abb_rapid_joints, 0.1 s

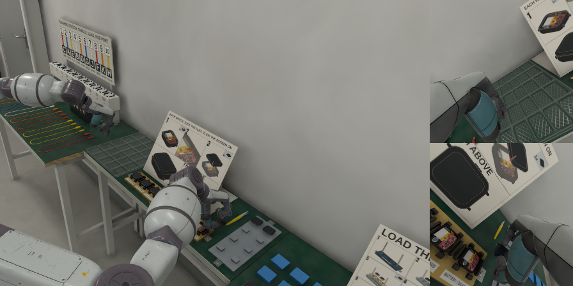R joints 111 52 -81 102 42 -71 37, 853 -288 46, 9 -34 -94, 98 21 2, 15, tips 24 33 133, 26 82 135, 8 55 85. L joints 96 82 -59 123 58 -71 56, 668 431 117, 0 0 -100, -98 -21 0, 0, tips 30 -54 100, 26 -60 154, 8 -54 93. Torso joints 290. Base. Camera 302 -979 868, 51 71 -49, 83 -55 8
T_ROB_R: MoveAbsJ [111.2,52.3,-81.2,102.2,41.8,-70.7,37.4], vmax, fine, tool0;
T_ROB_R: g_MoveTo 15.4;
T_ROB_R: Set_thumb [24.4,32.6,133.1];
T_ROB_R: Set_index [25.7,81.9,135.0];
T_ROB_R: Set_middle [8.5,54.8,84.6];
T_ROB_L: MoveAbsJ [96.0,82.4,-59.2,123.1,57.8,-70.6,55.9], vmax, fine, tool0;
T_ROB_L: g_MoveTo 0.0;
T_ROB_L: Set_thumb [29.7,-54.2,99.9];
T_ROB_L: Set_index [25.8,-59.5,153.6];
T_ROB_L: Set_middle [8.2,-54.0,93.4];
Set_torso [289.6];
Set_base [0.0,0.0,0.0];

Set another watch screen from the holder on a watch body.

T_ROB_R: MoveAbsJ [110.2,51.6,-80.6,107.7,41.6,-74.9,42.6], vmax, fine, tool0;
T_ROB_R: g_MoveTo 11.4;
T_ROB_R: Set_thumb [24.0,34.1,132.0];
T_ROB_R: Set_index [25.8,77.6,133.5];
T_ROB_R: Set_middle [8.5,54.9,84.6];
T_ROB_L: MoveAbsJ [95.9,82.4,-59.3,123.1,57.7,-70.6,55.9], vmax, fine, tool0;
T_ROB_L: Set_thumb [29.9,-54.6,100.1];
T_ROB_L: Set_index [26.4,-59.3,153.6];
T_ROB_L: Set_middle [8.1,-53.8,93.0];
Set_torso [290.6];
